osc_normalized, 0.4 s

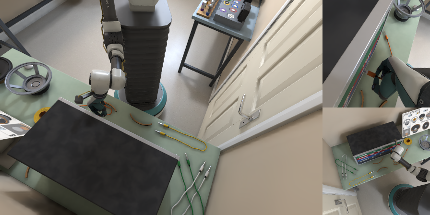R 553 -255 910, 49 24 -84, -50 -71 -50, 0, tips 16 36 105, 19 54 108, 6 43 68, -10 40 61, -21 40 55. Base. Camera 892 -109 1632, -44 18 -88, 17 98 12

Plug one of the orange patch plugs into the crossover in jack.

[0.060, -0.046, 0.000, 0.000, 0.000, 0.000, 1.00, 0.002, -0.006, 0.003, -0.004, 0.008, 0.002, 0.000, 0.006, 0.005, 0.001, -0.001, 0.007, -0.002, 0.000, 0.008, 0.000, 0.000, 0.000]
